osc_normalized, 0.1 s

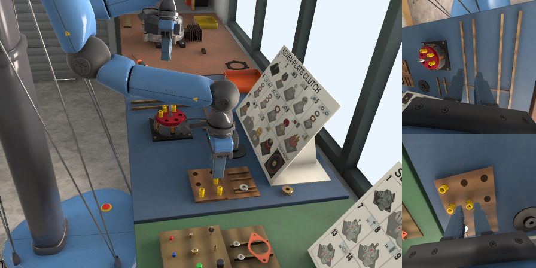R 462 -317 55, 0 0 -100, -3 100 0, 22. L 354 176 163, -7 -34 -94, 19 92 -34, 24. Base. Camera 296 -1065 697, 13 81 -57, 99 -13 4

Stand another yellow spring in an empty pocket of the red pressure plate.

[-0.002, 0.006, -0.025, 0.000, 0.000, 0.000, 0.53, 0.000, 0.000, 0.000, 0.000, 0.000, 0.000, 0.49, 0.000, 0.000, 0.000]
